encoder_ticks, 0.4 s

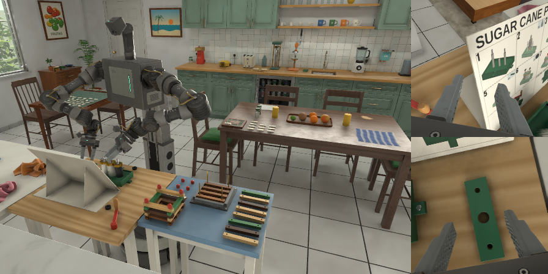R joints 70 16 -124 123 -62 -66 -8, 372 -118 76, 45 15 -88, 33 -94 0, 62. L joints 56 76 -84 133 -15 -33 -97, 478 301 257, 69 -38 -62, -49 -87 0, 41. Torso joints 912. Base. Camera 1134 1396 880, -73 -56 -40, -61 79 -1
2842,2232,642,3452,1342,1302,1962,62,2680,2914,1092,3560,1873,1672,947,41,912,0,0,2048

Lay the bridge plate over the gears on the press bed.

2843,2234,643,3451,1349,1305,1953,62,2545,2879,1077,3406,2127,1682,842,41,912,0,0,2048
